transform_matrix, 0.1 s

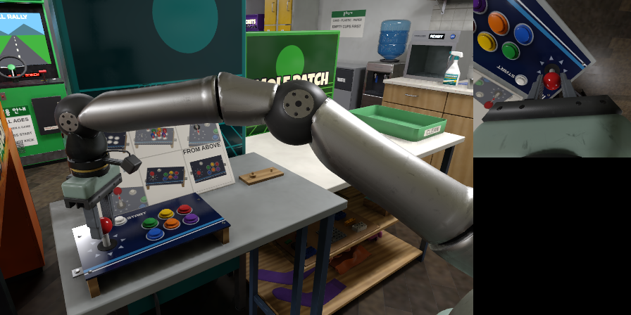R 565 431 96, 0 0 -100, -73 68 0, 33. Base. Camera -17 490 456, 78 -50 -38, -54 -84 -1
matrix: -0.685 -0.729 0.001 0.565 -0.729 0.685 0.000 0.431 -0.001 0.000 -1.000 0.096; gripper: 0.033
base: 0.000 0.000 0.000

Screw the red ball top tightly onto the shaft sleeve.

matrix: -0.941 -0.338 0.001 0.565 -0.338 0.941 0.001 0.430 -0.001 0.001 -1.000 0.096; gripper: 0.025
